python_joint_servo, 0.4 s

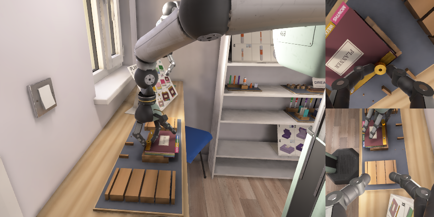R joints 102 62 -104 98 -62 32 133, 541 -245 263, 1 58 -82, 100 0 1, 31, tips 0 -25 145, 23 100 132, 0 24 147, -23 102 129. L joints 87 8 -109 72 -70 3 16, 569 31 74, 0 0 -100, 76 65 0, 17, tips 0 19 145, 23 -102 130, 0 -16 147, -23 -103 129. Torso joints 857. Base. Camera 473 642 455, 7 -92 -38, -100 -7 0
right.servo_j([1.785, 1.078, -1.822, 1.710, -1.077, 0.566, 2.329])
right.gripper.move(0.031)
right.move_thumb(0.000, -0.025, 0.145)
right.move_index(0.023, 0.100, 0.132)
right.move_middle(0.000, 0.024, 0.147)
right.move_ring(-0.023, 0.102, 0.129)
left.servo_j([1.510, 0.141, -1.905, 1.258, -1.223, 0.044, 0.273])
left.gripper.move(0.017)
left.move_thumb(0.000, 0.019, 0.145)
left.move_index(0.023, -0.102, 0.130)
left.move_middle(0.000, -0.016, 0.147)
left.move_ring(-0.023, -0.103, 0.129)
torso.move(0.857)
base.move(0.000, 0.000, 0.000)

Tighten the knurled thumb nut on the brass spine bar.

right.move_index(0.023, 0.104, 0.128)
left.servo_j([1.584, 0.119, -2.039, 1.292, -1.117, 0.139, -0.437])
left.gripper.move(0.000)
left.move_thumb(0.000, 0.002, 0.137)
left.move_index(0.023, -0.095, 0.136)
left.move_middle(0.000, 0.011, 0.133)
left.move_ring(-0.023, -0.094, 0.136)
